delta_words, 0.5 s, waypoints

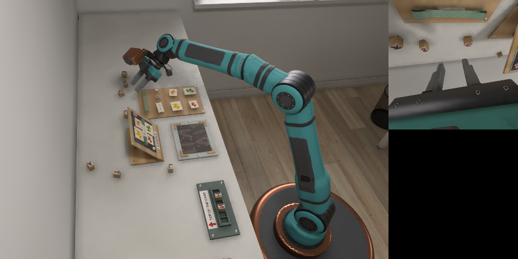R -176 977 1093, -62 70 -35, 50 0 -87, 38. Base. Camera 1907, 6 75 66, 100 -8 0

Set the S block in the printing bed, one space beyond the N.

R left 69 down 27 away 54 ccw 2 B500500500
